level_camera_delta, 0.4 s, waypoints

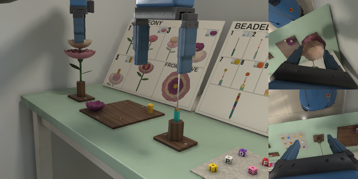R 50 74 497, 0 100 0, -67 0 74, 94. L -171 64 904, 1 100 0, -11 0 99, 71. Base. Camera 265, 1 25 97, 100 -3 0

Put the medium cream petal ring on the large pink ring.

R500500500 L501514501500500500499 B500500500
